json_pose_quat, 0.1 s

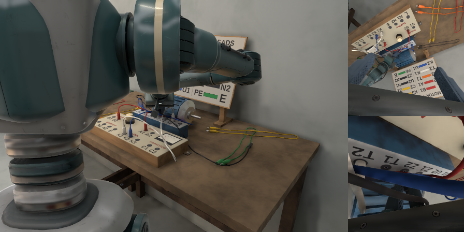R 545 -157 90, 66 7 -75, -10 99 0, 11. L 420 182 401, 32 -42 -85, 95 19 26, 110. Base. Camera -429 -255 456, 93 4 -37, 4 -100 0
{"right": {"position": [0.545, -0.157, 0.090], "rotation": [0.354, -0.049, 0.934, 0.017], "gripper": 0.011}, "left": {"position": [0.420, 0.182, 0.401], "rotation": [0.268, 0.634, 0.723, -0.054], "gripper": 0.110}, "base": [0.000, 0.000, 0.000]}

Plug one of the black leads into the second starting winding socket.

{"right": {"position": [0.546, -0.157, 0.088], "rotation": [0.351, -0.048, 0.935, 0.016], "gripper": 0.000}}
